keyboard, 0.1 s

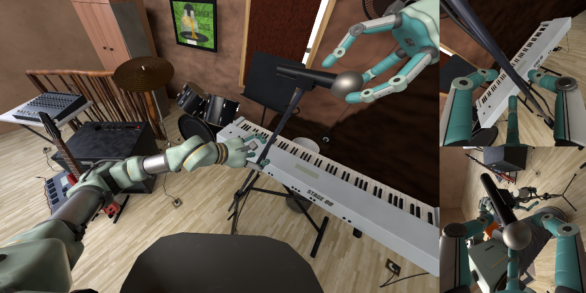R 236 133 299, -67 74 10, 64 64 -44, 73, tips 0 -45 147, 38 23 146, -38 22 146. L 134 397 355, 84 39 37, 37 9 -93, 59, tips 0 38 146, 32 -19 147, -32 -18 147. Camera 1527, 0 72 69, 100 0 0

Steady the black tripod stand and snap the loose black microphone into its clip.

R> d5 r5 s1 z3 L> a6 r2 s3 z3
